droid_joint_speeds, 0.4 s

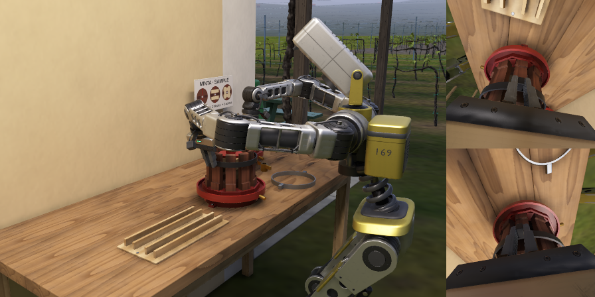R joints 106 30 -98 99 -75 80 -13, 444 -67 164, 4 14 -99, -99 16 -1, 14. L joints 101 45 -96 90 -64 79 -57, 480 154 165, -5 -37 -93, 99 -16 2, 14. Torso joints 350. Base. Camera -215 1405 598, 44 -86 -26, -89 -46 -1

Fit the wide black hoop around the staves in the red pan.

[-0.09, 0.00, -0.05, 0.04, -0.10, -0.10, 0.02, 1.00, -0.08, 0.01, -0.06, 0.03, -0.05, -0.12, -0.03, 1.00, -0.001, 0.000, 0.000, 0.000]
